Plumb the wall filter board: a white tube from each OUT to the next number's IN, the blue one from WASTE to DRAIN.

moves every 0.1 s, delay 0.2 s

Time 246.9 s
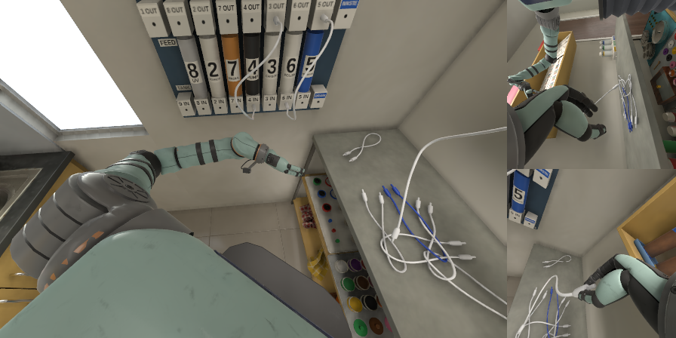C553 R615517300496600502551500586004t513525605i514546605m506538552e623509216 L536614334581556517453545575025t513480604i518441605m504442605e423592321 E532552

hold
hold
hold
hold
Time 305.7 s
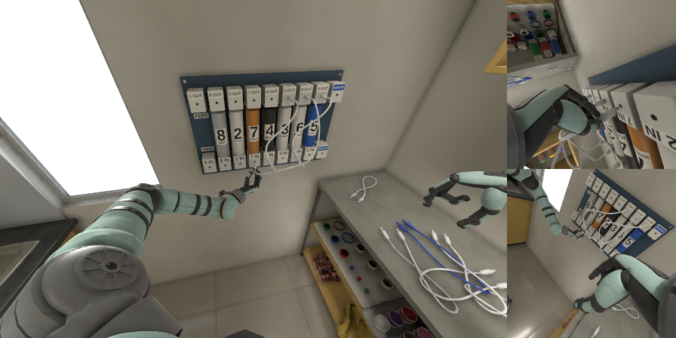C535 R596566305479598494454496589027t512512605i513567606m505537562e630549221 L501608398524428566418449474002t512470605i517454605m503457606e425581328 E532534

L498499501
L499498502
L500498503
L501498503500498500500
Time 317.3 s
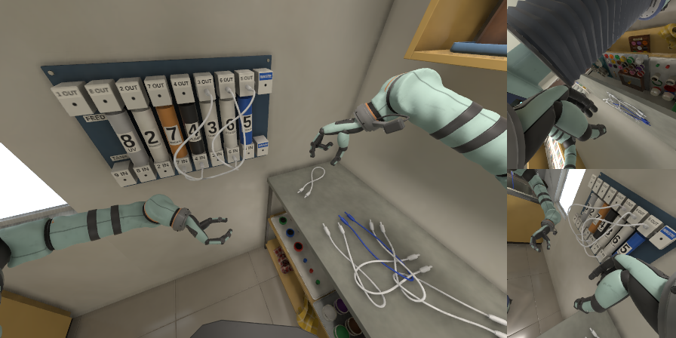C539 R548565341485598485418496557027t512512605i513567606m505537562e618547282 L481615319588520542464473589025t513480605i517442606m503442605e382573278 E504538

L500492492499505497500
L500496497500502499500
hold
hold
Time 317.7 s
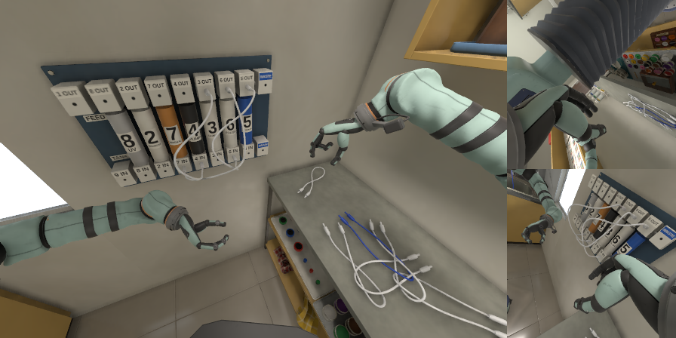C539 R548565341485598485418496557027t512512605i513567606m505537562e618547282 L481608312595515528475480595025t513480605i517442606m503442605e381572277 E504538

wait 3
L500499499
hold
hold
R500499499 L500499499
R501500501501501500500
R503503506502502499500
R505507512504503498500
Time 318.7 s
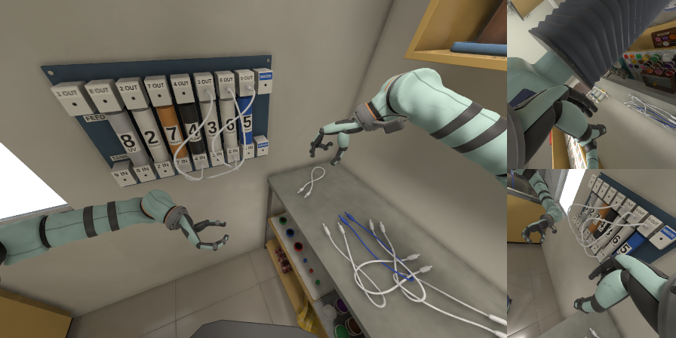C539 R548565341485598485418496557027t512512605i513567606m505537562e618547282 L481608312595515528476480595025t513480605i517442606m503442605e382572277 E504538

R507512519506505497500e499503501
R510516525509507496500e500502500
R515519530512508494500e500504500
R519523534514507492500e499506501
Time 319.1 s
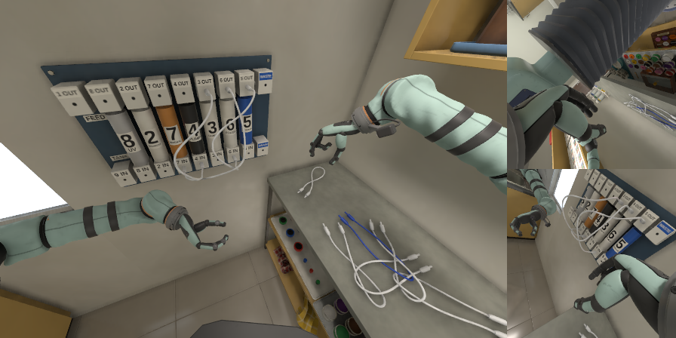C539 R550569347487599491421495561027t512512605i513567606m505537562e618549283 L481608312595515528476480595025t513480605i517442606m503442605e382572277 E504538

R524525537516507490500e499507501
R529527539519507487500e499508501
R533528540521505484500e498509502
R536527540523502481500e497509503
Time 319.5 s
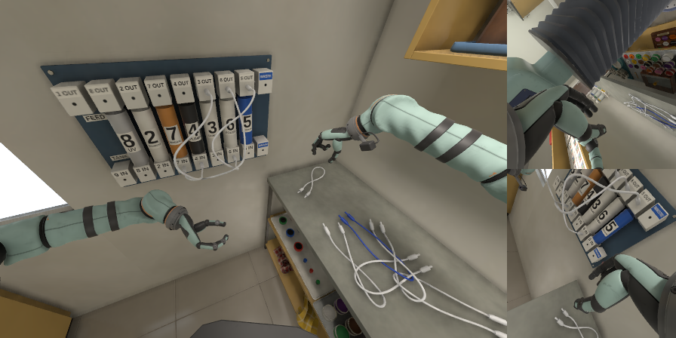C539 R559579363498599512427490568027t512512605i513567606m505537562e617551283 L481608312595515528476480595025t513480605i517442606m503442605e382572277 E504538

R537527537525498477500e498509502
R537525533526494473500e498510502
R534523528525490470500e498512501
R528523522524485467500e497512501
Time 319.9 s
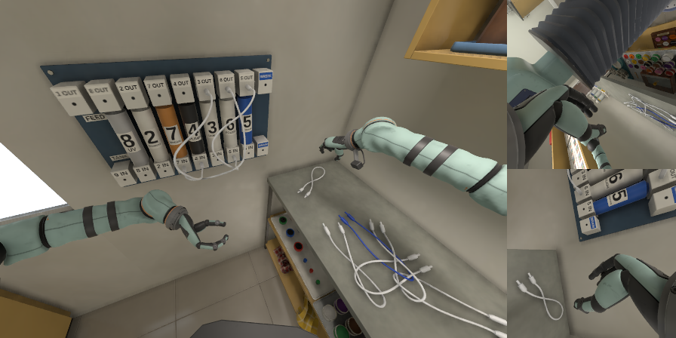C539 R575592382525586544426488566027t512512605i513567606m505537562e616554284 L481608312595515528476480595025t513480605i517442606m503442605e381571277 E504538

R521525515522479464500e497513501
R511526508519473462500e496512503
R498526501516467461500e496511503
R484522496514462461500e494506505
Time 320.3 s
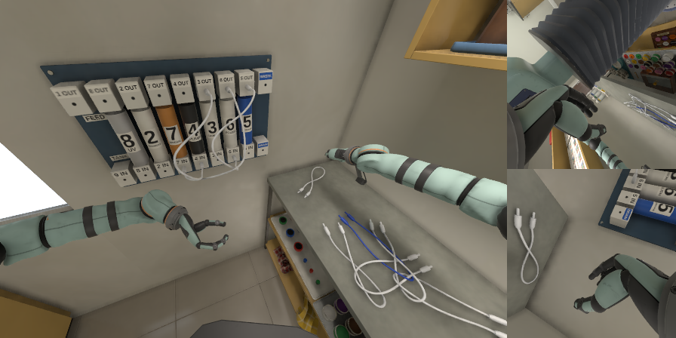C539 R588602394544546577411508545027t512512605i513567606m505537562e615559284 L481608312595515528476480595025t513480605i517442606m503442605e381572277 E504538

R475520490512459461500e492501508
R472524483508456460500e491498508
R476530476504455460500e490496509
R485536470500456460500e490495509
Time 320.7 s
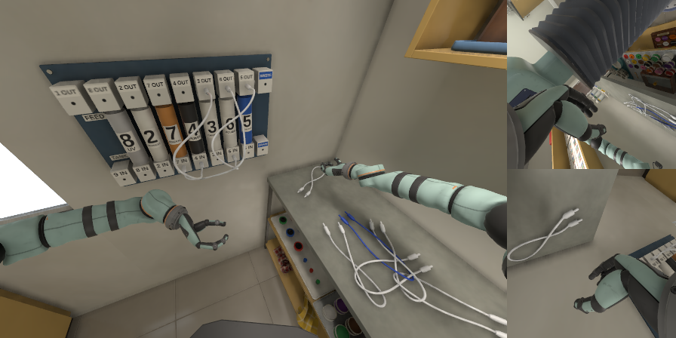C539 R579613393499507600423563495027t512512605i513567606m505537562e612561287 L481608312595515528476480595025t513480605i517442606m503442605e381571277 E504538

R498539465496458461500e491496509
R512540463492460462500e490496509
R525537463489463462500e490496509
R536531465488466463500e490495508
